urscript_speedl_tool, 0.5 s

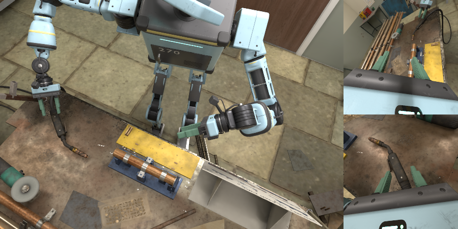R -467 1073 648, 16 69 -71, -97 -1 -23, 53. L 102 813 431, -90 43 -7, 27 68 68, 61. Base. Camera 1148, 7 85 52, 100 -8 0

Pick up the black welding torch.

speedl(in_tool([-0.012, -0.002, 0.016, 0.00, 0.00, 0.00]), a=5) # right
rq_move(117) # right
speedl(in_tool([0.000, 0.000, 0.000, 0.00, 0.00, 0.00]), a=5) # left
rq_move(114) # left
set_base([0.000, 0.000, 0.000])
